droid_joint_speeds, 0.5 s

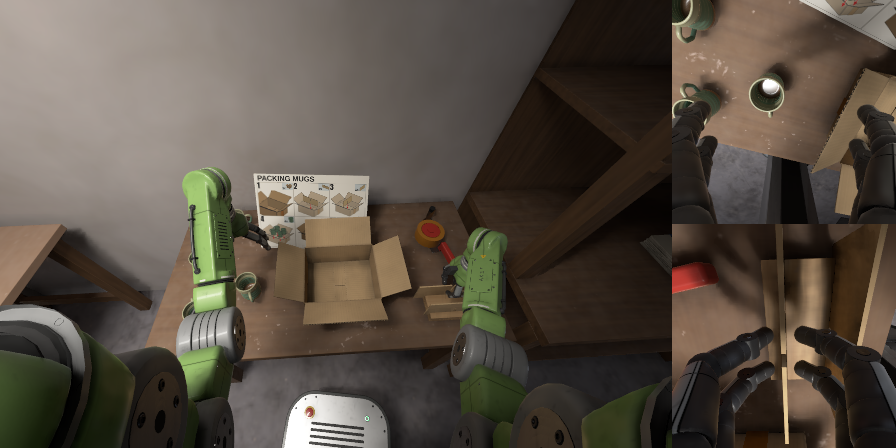R joints 19 -2 52 36 147 105 -61, 505 -347 87, 0 0 -100, -99 -14 0, 18, tips 18 -17 147, 18 17 147, -18 17 147, -18 -17 147. L joints 17 -6 59 63 113 156 -149, 493 319 248, 0 0 -100, 41 -91 0, 126, tips 18 74 147, 18 -74 147, -18 -74 147, -18 74 147. Torso joints 834. Base. Head 5 52. Camera 109 6 894, 61 5 -79, 9 -100 0

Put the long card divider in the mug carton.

[0.00, 0.00, 0.00, 0.00, 0.00, 0.00, 0.00, 1.00, 0.000, 0.016, 0.000, 0.000, -0.018, 0.000, 0.000, -0.017, 0.000, 0.000, 0.017, 0.000, 0.00, 0.00, 0.00, 0.00, 0.00, 0.00, 0.00, 0.00, 0.000, 0.000, 0.000, 0.000, 0.000, 0.000, 0.000, 0.000, 0.000, 0.000, 0.000, 0.000, 0.000, 0.000, 0.000, 0.000, 0.00, 0.00]
